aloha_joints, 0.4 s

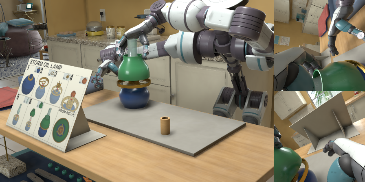R joints 1 71 40 130 -86 34 -120, 615 -337 968, 23 86 -45, 97 -26 0, 119, tips 21 -33 140, 30 149 141, 6 149 142. L joints 146 9 -81 113 59 -87 28, 631 -224 1103, 61 29 -74, -44 90 -1, 79, tips 21 -9 153, 34 -108 155, 10 -108 155. Torso joints 273. Camera 1973 732 1418, -79 -55 -28, -56 82 -4
[2.549, 0.164, -1.420, 1.978, 1.022, -1.511, 0.487, 0.66, 0.021, -0.009, 0.153, 0.034, -0.108, 0.155, 0.010, -0.108, 0.155, 0.026, 1.247, 0.706, 2.261, -1.509, 0.599, -2.097, 1.00, 0.021, -0.033, 0.140, 0.030, 0.149, 0.141, 0.006, 0.149, 0.142, 0.273]

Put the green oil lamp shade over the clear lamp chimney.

[2.546, 0.165, -1.423, 1.980, 1.020, -1.509, 0.489, 0.54, 0.022, -0.031, 0.152, 0.033, -0.099, 0.155, 0.009, -0.095, 0.153, 0.025, 1.246, 0.705, 2.261, -1.510, 0.598, -2.098, 1.00, 0.021, -0.033, 0.140, 0.030, 0.150, 0.140, 0.006, 0.150, 0.142, 0.274]
